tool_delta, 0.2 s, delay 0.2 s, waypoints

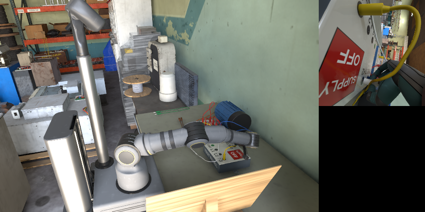R 365 693 1011, 41 67 62, -81 -6 59, 0, tips 8 30 88, 15 47 92, 5 38 52. Base. Camera 764, -2 41 91, 100 6 0

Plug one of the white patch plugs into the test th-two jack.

R505499505500500500500t510521487i505479484m500500500 B500499500
